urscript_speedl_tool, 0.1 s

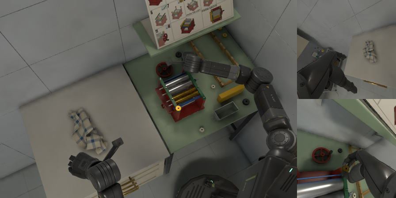R 150 1183 722, -1 100 0, 6 0 100, 15, tips 11 32 124, 24 60 124, 3 64 125, -10 42 56, -22 42 51. L -233 942 173, 0 100 0, 89 0 -45, 96, tips 15 12 123, 21 -106 124, 4 -106 125, -13 -107 122, -28 -104 102. Base. Camera 1329, -3 91 42, 100 3 0

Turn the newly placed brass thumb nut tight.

speedl(in_tool([0.000, 0.000, 0.000, 0.00, 0.00, 0.00]), a=5) # right
rq_move(255) # right
set_thumb([-0.024, -0.076, 0.045]) # right
set_index([0.007, 0.030, 0.015]) # right
set_middle([-0.003, 0.042, 0.024]) # right
set_ring([0.000, 0.000, 0.000]) # right
set_little([0.000, 0.000, 0.000]) # right
speedl(in_tool([0.000, 0.000, 0.000, 0.00, 0.00, 0.00]), a=5) # left
rq_move(0) # left
set_thumb([0.000, 0.000, 0.000]) # left
set_index([0.000, 0.000, 0.000]) # left
set_middle([0.000, 0.000, 0.000]) # left
set_ring([0.000, 0.000, 0.000]) # left
set_little([0.000, 0.000, 0.000]) # left
set_base([0.000, 0.000, 0.00])
